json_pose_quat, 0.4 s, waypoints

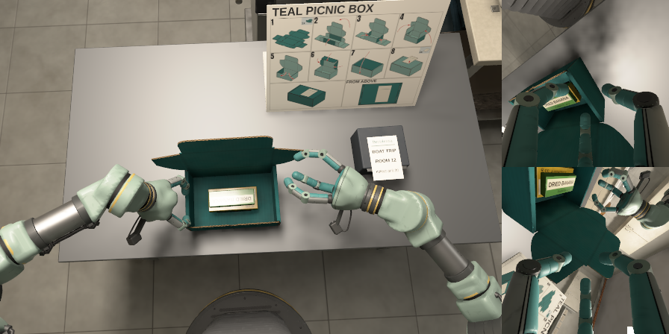R 555 -145 211, 45 87 -22, 4 22 97, 48, tips 0 -32 147, 27 16 146, -27 16 146. L 515 130 113, 2 -26 -97, 0 97 -26, 57, tips 0 37 146, 32 -18 146, -32 -18 146. Base. Camera 362 -37 1016, 25 -1 -97, -6 -100 0
{"right": {"position": [0.555, -0.145, 0.211], "rotation": [0.168, 0.159, 0.764, 0.602], "gripper": 0.048, "thumb": [0.000, -0.032, 0.147], "index": [0.027, 0.016, 0.146], "middle": [-0.027, 0.016, 0.146]}, "left": {"position": [0.515, 0.130, 0.113], "rotation": [0.011, -0.001, 0.991, -0.132], "gripper": 0.057, "thumb": [0.000, 0.037, 0.146], "index": [0.032, -0.018, 0.146], "middle": [-0.032, -0.018, 0.146]}, "base": [0.000, 0.000, 0.000]}

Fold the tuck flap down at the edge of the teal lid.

{"right": {"position": [0.589, -0.161, 0.244], "rotation": [0.060, 0.287, 0.621, 0.727], "index": [0.028, 0.016, 0.146], "middle": [-0.028, 0.016, 0.146]}, "left": {"thumb": [0.000, 0.037, 0.147], "index": [0.032, -0.019, 0.147], "middle": [-0.032, -0.019, 0.147]}}
